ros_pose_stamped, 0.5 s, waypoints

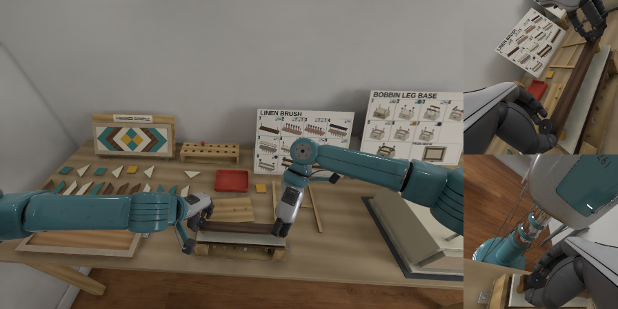R 391 -129 923, 0 -1 -100, -87 49 0, 30, tips 14 24 124, 21 69 126, 5 67 125. L 391 106 924, 0 1 -100, -89 45 0, 29, tips 14 -24 124, 21 -70 126, 4 -67 125. Base. Camera 133 5 1426, 74 4 -67, 5 -100 0
right_pose: {position: {x: 0.3908, y: -0.1288, z: 0.9225}, orientation: {x: 0.505, y: -0.863, z: 0.004, w: 0.003}}
right_gripper: {position: 0.0295}
right_thumb: {thumb_x: 0.0143, thumb_y: 0.0236, thumb_z: 0.1244}
right_index: {index_x: 0.0214, index_y: 0.0687, index_z: 0.1258}
right_middle: {middle_x: 0.0045, middle_y: 0.0675, middle_z: 0.1250}
left_pose: {position: {x: 0.3909, y: 0.1061, z: 0.9238}, orientation: {x: -0.522, y: 0.853, z: 0.003, w: 0.004}}
left_gripper: {position: 0.0294}
left_thumb: {thumb_x: 0.0144, thumb_y: -0.0238, thumb_z: 0.1243}
left_index: {index_x: 0.0213, index_y: -0.0699, index_z: 0.1257}
left_middle: {middle_x: 0.0035, middle_y: -0.0666, middle_z: 0.1249}
base: {forward: 0.0000, left: 0.0000, turn_left: 0.000}

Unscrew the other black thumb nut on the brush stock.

right_pose: {position: {x: 0.3902, y: -0.1288, z: 0.9227}, orientation: {x: 0.101, y: -0.995, z: -0.002, w: 0.002}}
right_gripper: {position: 0.0311}
right_thumb: {thumb_x: 0.0147, thumb_y: 0.0227, thumb_z: 0.1244}
right_index: {index_x: 0.0214, index_y: 0.0700, index_z: 0.1258}
right_middle: {middle_x: 0.0045, middle_y: 0.0695, middle_z: 0.1250}
left_pose: {position: {x: 0.3900, y: 0.1075, z: 0.9233}, orientation: {x: -0.114, y: 0.993, z: 0.004, w: -0.002}}
left_gripper: {position: 0.0314}
left_thumb: {thumb_x: 0.0154, thumb_y: -0.0235, thumb_z: 0.1243}
left_index: {index_x: 0.0213, index_y: -0.0695, index_z: 0.1257}
left_middle: {middle_x: 0.0045, middle_y: -0.0693, middle_z: 0.1249}
base: {forward: -0.0001, left: 0.0001, turn_left: 0.000}
